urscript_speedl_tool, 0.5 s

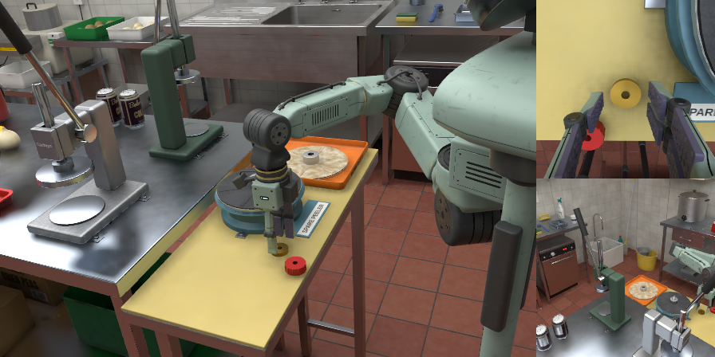R -40 634 904, 0 100 0, 41 0 91, 50. Camera 670, -5 48 88, 100 10 0

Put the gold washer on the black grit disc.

speedl(in_tool([0.000, 0.000, 0.028, 0.00, 0.00, 0.00]), a=5)
rq_move(154)
